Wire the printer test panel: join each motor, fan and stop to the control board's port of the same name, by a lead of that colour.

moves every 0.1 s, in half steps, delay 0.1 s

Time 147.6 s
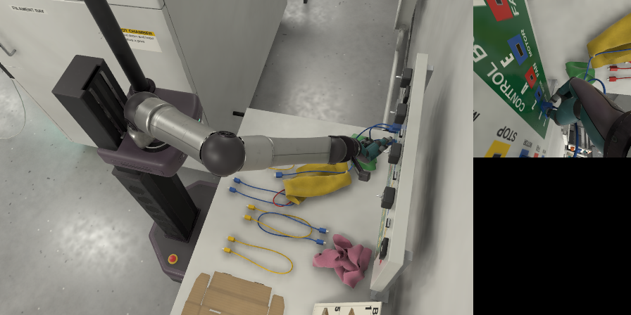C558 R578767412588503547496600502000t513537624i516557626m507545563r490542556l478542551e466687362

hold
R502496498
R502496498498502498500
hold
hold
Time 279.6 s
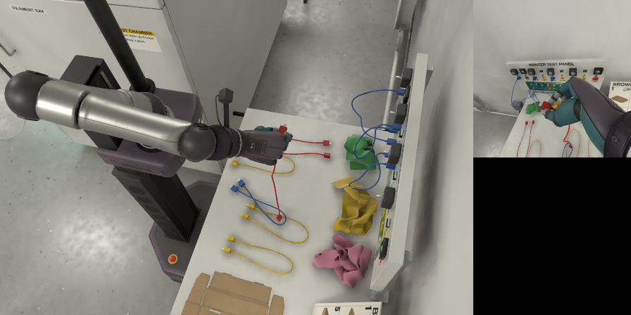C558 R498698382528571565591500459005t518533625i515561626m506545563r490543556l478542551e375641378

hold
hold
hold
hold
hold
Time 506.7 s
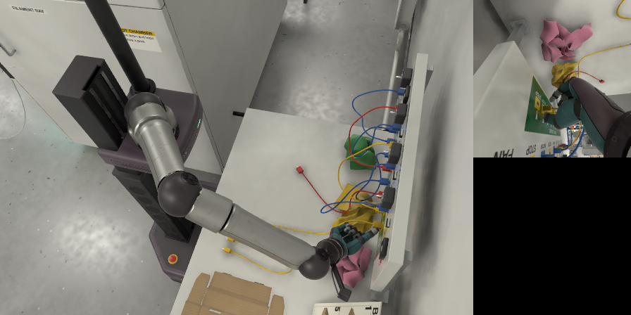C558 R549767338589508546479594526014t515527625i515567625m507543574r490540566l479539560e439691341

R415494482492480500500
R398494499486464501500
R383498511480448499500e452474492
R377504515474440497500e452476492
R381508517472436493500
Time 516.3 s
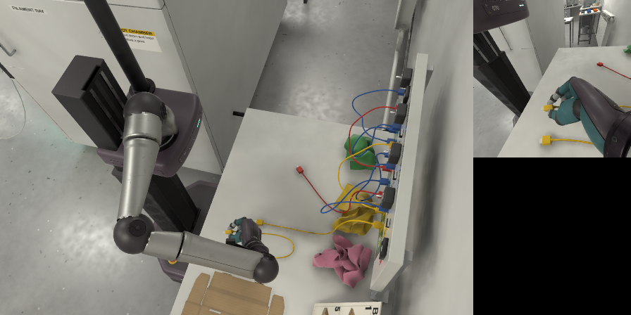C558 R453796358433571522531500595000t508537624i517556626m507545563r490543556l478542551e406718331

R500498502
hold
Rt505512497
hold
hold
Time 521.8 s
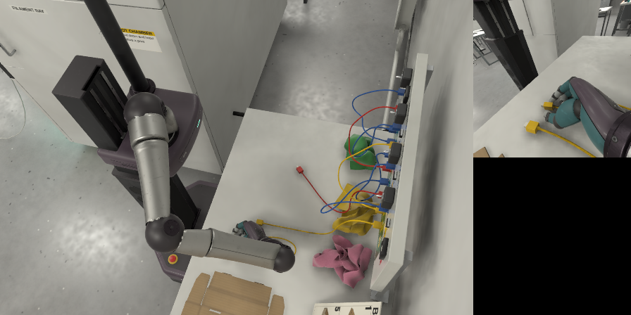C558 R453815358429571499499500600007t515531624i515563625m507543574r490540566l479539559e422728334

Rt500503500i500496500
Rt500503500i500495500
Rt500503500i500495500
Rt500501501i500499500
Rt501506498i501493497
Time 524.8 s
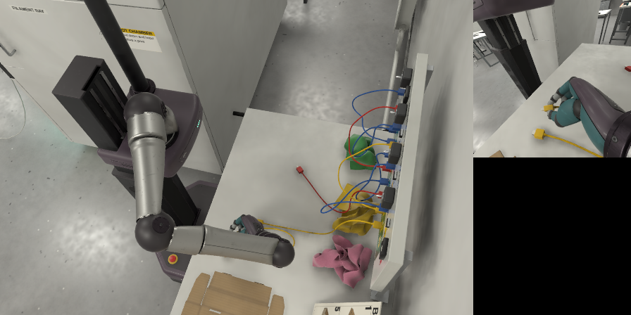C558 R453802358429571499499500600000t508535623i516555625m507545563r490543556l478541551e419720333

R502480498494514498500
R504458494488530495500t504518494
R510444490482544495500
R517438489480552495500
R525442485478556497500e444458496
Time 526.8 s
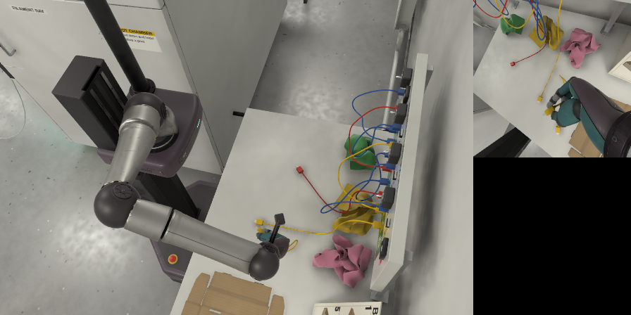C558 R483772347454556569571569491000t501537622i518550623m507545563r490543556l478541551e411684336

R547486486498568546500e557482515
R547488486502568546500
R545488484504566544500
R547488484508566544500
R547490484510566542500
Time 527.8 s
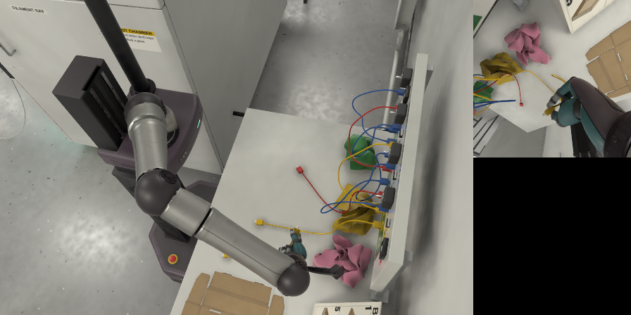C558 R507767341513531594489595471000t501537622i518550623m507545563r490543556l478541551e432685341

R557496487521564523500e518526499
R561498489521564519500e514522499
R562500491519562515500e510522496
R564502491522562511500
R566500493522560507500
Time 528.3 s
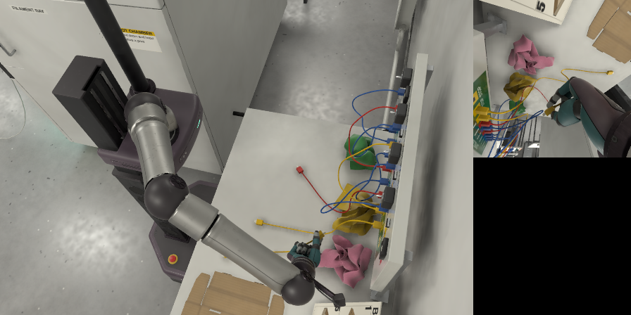C558 R522767338552521583467594497000t501537622i518550623m507545563r490543556l478541551e435690340

R568502495522558505500
R570502501520556501500
R572502503520554499500
R574502507520548497500
R572502507520542495500
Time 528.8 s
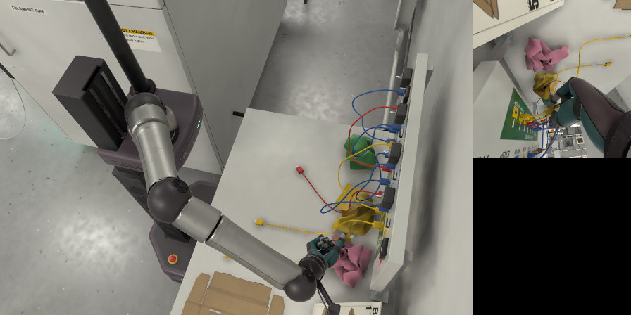C558 R539767336581511557470592526000t501537622i518550623m507545563r490543556l478541551e436693340

R552502508514530495500
R526500503
R506498502
hold
hold
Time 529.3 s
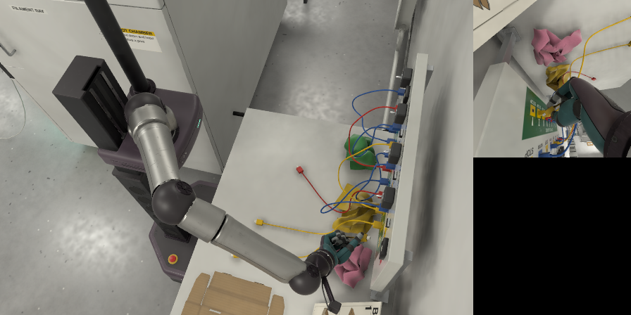C558 R547768337588505546476591535000t501537622i518550623m507545563r490543556l478541551e437695340

hold
hold
hold
hold
hold
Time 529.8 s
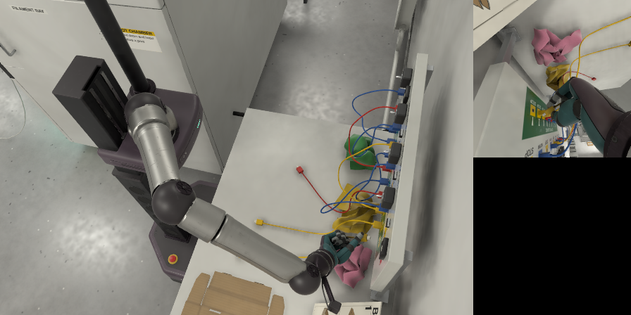C558 R547768337588505546476591535000t501537622i518550623m507545563r490543556l478541551e437695340

hold
hold
Rt515516496i502489495
Rt515513497i501491496
Rt514511498i500492497
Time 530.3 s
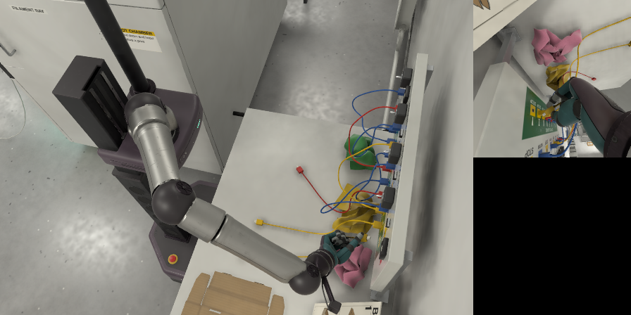C558 R547768337588505546476591535000t502537622i519550624m507545563r490543556l478541551e437695340

Rt514510498i500493497
Rt513510498i501493497
Rt512511498i501492497
Rt509511498
Rt509510498i501491497
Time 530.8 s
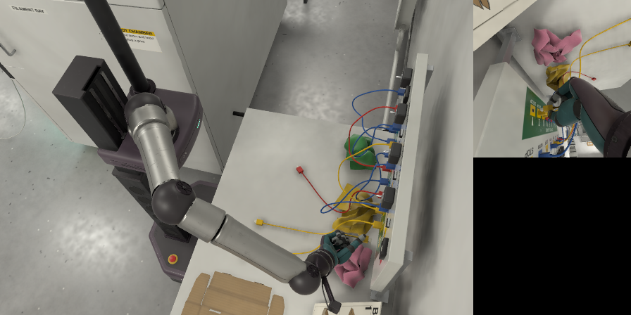C558 R547768337588505546476591535000t508535624i517555625m507545563r490543556l478541551e437695340

hold
hold
hold
hold
hold
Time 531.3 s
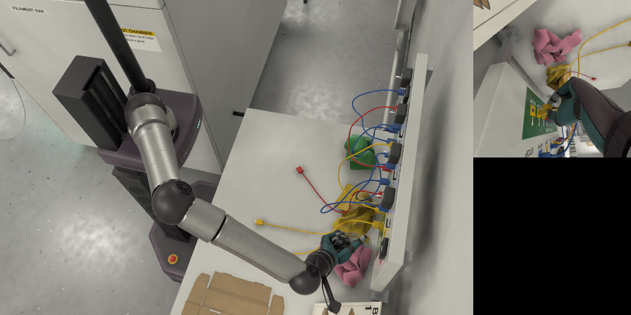C558 R547768337588505546476591535001t511534624i517555626m507545563r490543556l478541551e437695340

hold
hold
hold
hold
hold
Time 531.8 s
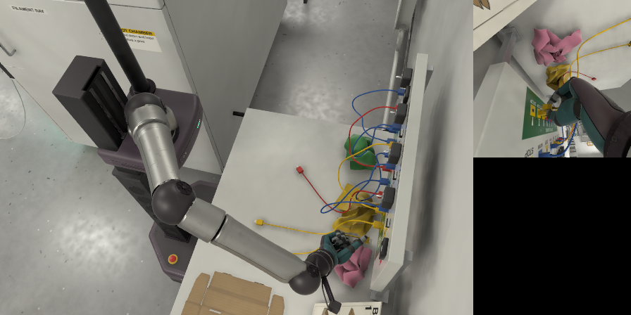C558 R547768337588505546476591535001t512534624i517556626m507545563r490543556l478541551e437695340

hold
hold
hold
hold
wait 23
R500496504492502496500
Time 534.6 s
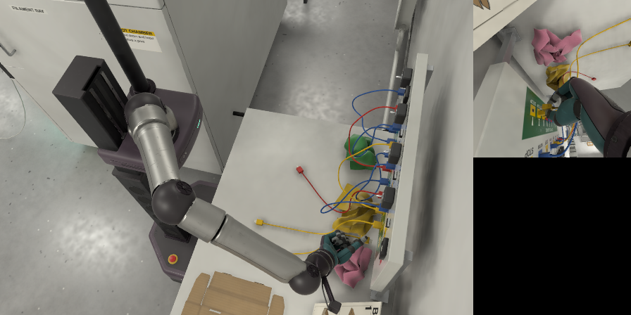C558 R547768337588505546476591535001t513534624i517556626m507545563r490543556l478541551e437695340

R500496506482504493500
R500496508476506489500
R500496510474506489500
hold
hold
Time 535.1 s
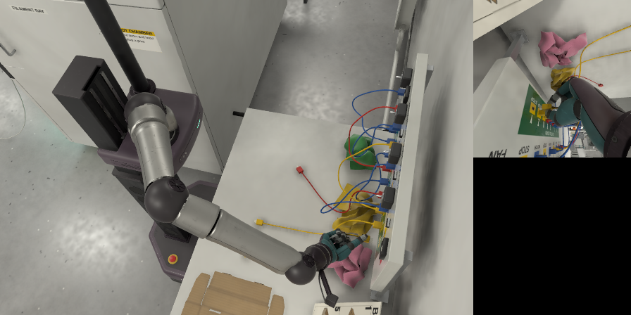C558 R547767338590506543483596522001t513534624i517556626m507545563r490543556l478541551e433690339

hold
hold
hold
hold
hold
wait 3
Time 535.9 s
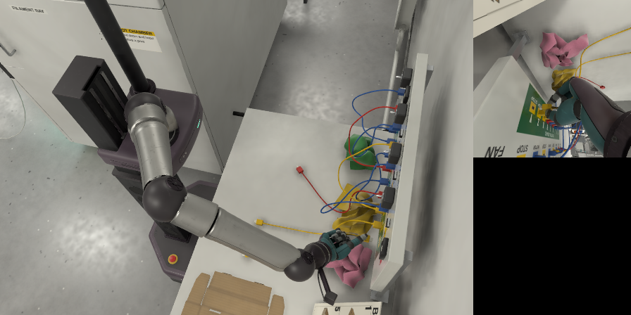C558 R547767338590506542483596522001t513534624i517556626m507545563r490543556l478541551e433690340

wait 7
R506498500492508494500e490502496
R514500499486516489500
R518500499
R520498497494510496500
R516498497498504498500
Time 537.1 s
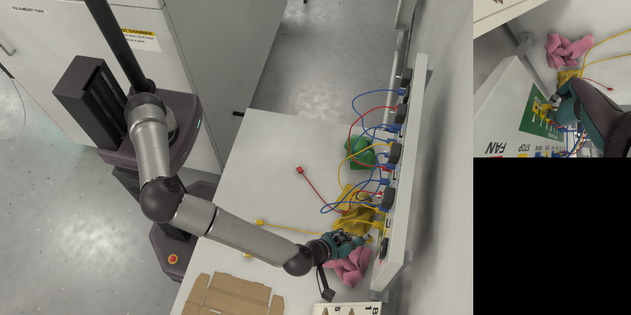C558 R550767337593504536489598517001t513534624i517556626m507545563r490543556l478541551e432690339

R512498497
R506498500
hold
hold
hold
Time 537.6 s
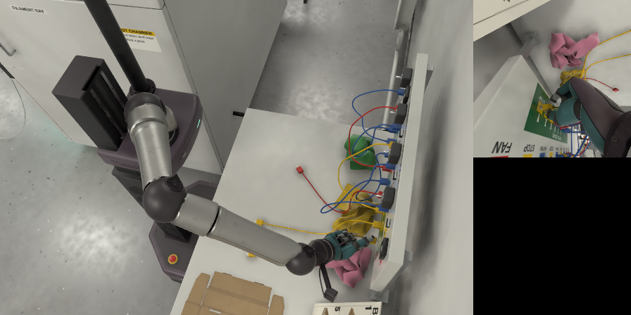C558 R551768336594504535490598517001t513534624i517556626m507545563r490543556l478541551e433691339

hold
R504496502496500504500t504514496i502486495
R506494502494498510500t504516495i502484494
R506492502491498512500t504516495
R504490500491500512500
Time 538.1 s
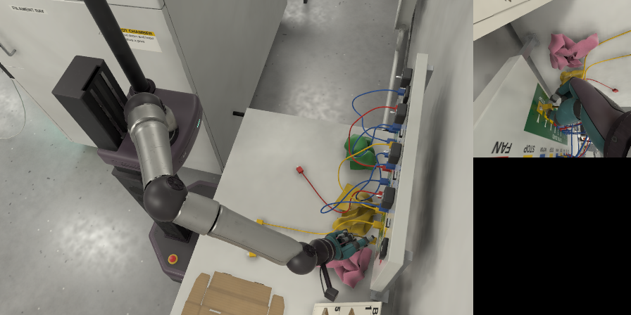C558 R552768336593508535486598515000t512536624i517556626m507545563r490543556l478541551e436688341

R504494498498500504500i502483493
R504496498504500494500
R504502498511502484500
R504502500515502481500
R506500502515502483500
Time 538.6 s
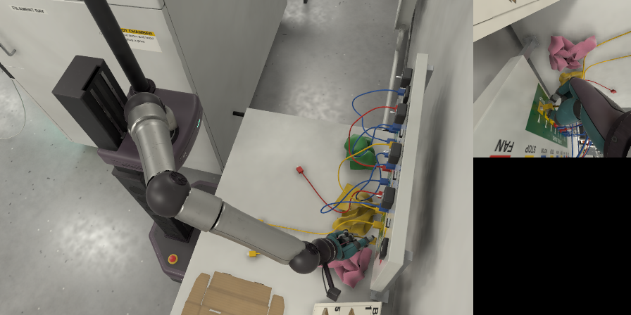C558 R552768336593506535488598516000t511536624i517556626m507545563r490543556l478541551e434691339

R506496504513502489500
R506492504504500500500
R506488502496500508500
R506488502492498510500
R506490500492500508500
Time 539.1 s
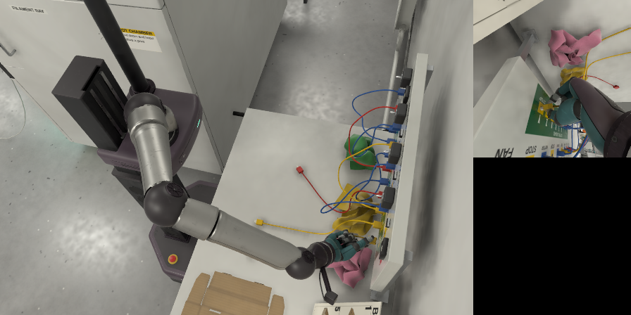C558 R552768336594502535490597521000t510537624i517557626m507545563r490543556l478541551e434692339

hold
hold
hold
hold
hold
R498496506498500496500
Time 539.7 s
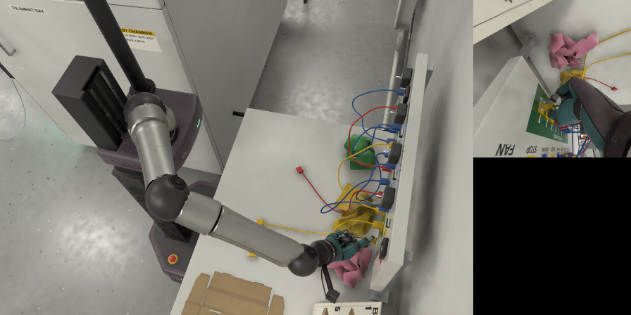C558 R552768336593506535487598518000t510537623i517557626m507545563r490543556l478541551e435690340

R488496509
R475498513498500496500
R467498513
R473498511
hold
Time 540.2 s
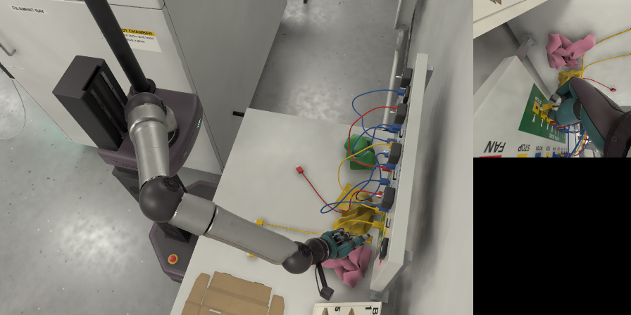C558 R548768337594504535489598517000t511536624i517556626m507545563r490543556l478541551e430689339

R494498504
R498498502
hold
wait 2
R506496496510504508500
R514494493517506515500
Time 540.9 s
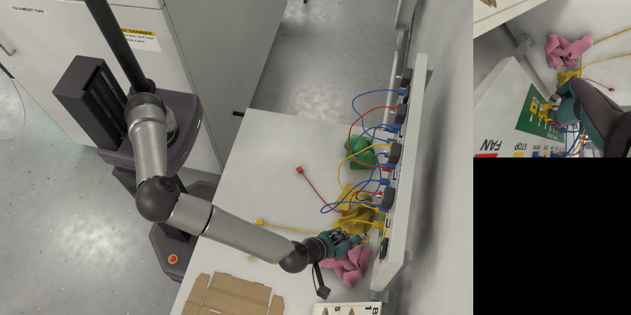C558 R547767337594505535489598518000t511536624i517556626m507545563r490543556l478541551e430688339

R520494493515506515500
R518496495
R514498497
R510498496
hold
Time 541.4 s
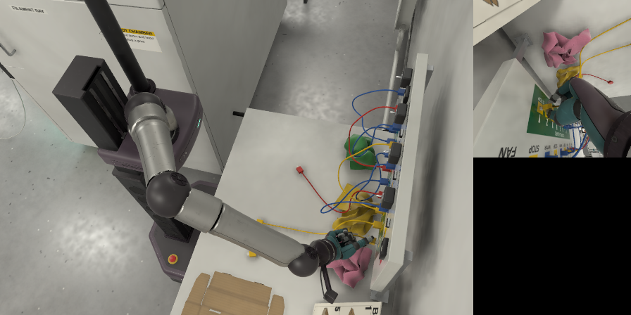C558 R551767336594508533483595525000t511536624i517556626m507545563r490543556l478541551e436688341

R504498500500500500500
hold
hold
hold
hold
R504494502496500504500e504494504
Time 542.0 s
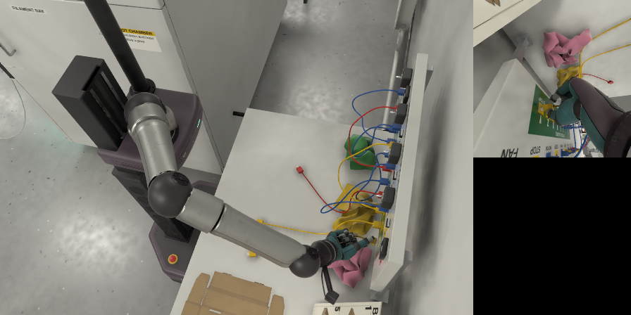C558 R551767336594509533482595525000t511536624i517556626m507545563r490543556l478541551e437689341

R504492502494498510500
R504490502491498512500
R504492500492498510500
R504496498496500502500
R504498496504502494500
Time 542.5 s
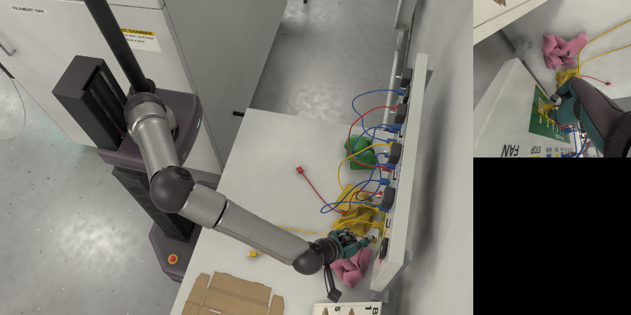C558 R551767335593516533476595521000t510536624i517557626m507545563r490543556l478541551e439685343

R504502498511502486500
R504502500515504481500
R506502502515502483500
R506498504513502487500t508514495
R508492502502500500500
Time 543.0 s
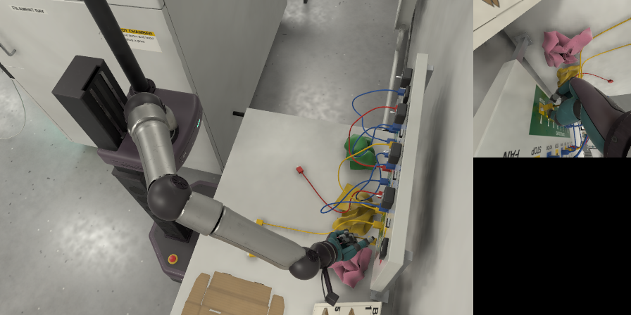C558 R552768335594504533485594529000t510537623i517557626m507545563r490543556l478541551e435693339

R508490502496500510500
R506488500491498512500
R506492500492500508500
R506494500494500502500
hold
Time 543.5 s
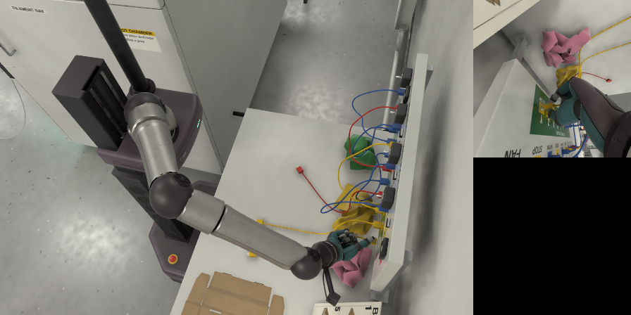C558 R552767335594510533480594527000t510537623i517557626m507545563r490543556l478541551e438689341

hold
hold
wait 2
R498496504498502498500
R488498507498502496500t508513497
R475498511
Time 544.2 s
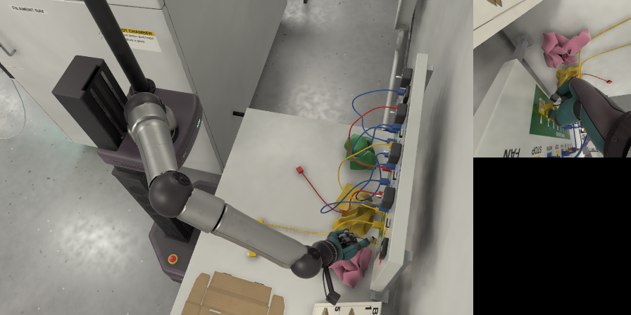C558 R551767336594509533481595526000t512536624i517557626m507545563r490543556l478541551e437688341

R467498513
R474496509t503516495
R486498507
hold
hold
